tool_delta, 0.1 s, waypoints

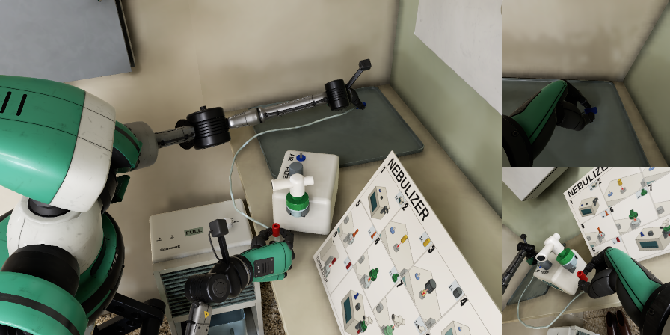R -2 761 711, 8 38 92, 100 2 -9, 2, tips 16 35 124, 17 60 125, 7 45 63, -10 43 56, -22 42 51. L 253 817 1250, 61 74 29, 42 0 -91, 2, tips 17 -34 124, 16 -58 126, 6 -45 63, -10 -43 56, -22 -42 51. Base. Camera 867, -4 64 77, 100 7 0

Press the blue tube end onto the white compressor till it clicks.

R500500500500501500498t500513495i502486495r500500500l500500500 L504534461483482520498t502485495i502515494r500500500l501501501 B501500500
